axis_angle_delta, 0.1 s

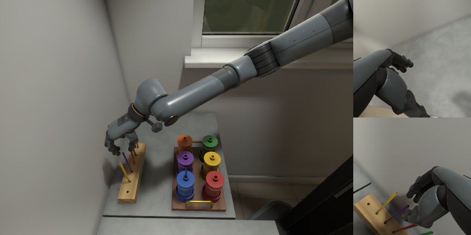R 635 -485 201, 6 -2 -100, 96 -26 6, 24, tips 17 27 124, 25 67 125, 6 67 124, -13 40 66. L 430 84 302, 0 0 -100, -100 0 0, 96, tips 17 13 122, 29 -106 123, 6 -107 125, -18 -107 121. Base. Camera 661 -81 686, -35 -64 -69, -87 49 -1

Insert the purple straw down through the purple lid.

right position: 0.5 -0.3 -0.2; rotation: 0.21 -0.65 -0.73 0.7; gripper: 2.5; thumb: 0.0 0.0 0.0; index: 0.0 0.1 0.0; middle: 0.0 0.1 0.0; ring: 0.0 0.0 0.0
left position: -0.1 0.0 0.0
base: 0.0 0.0 0.0
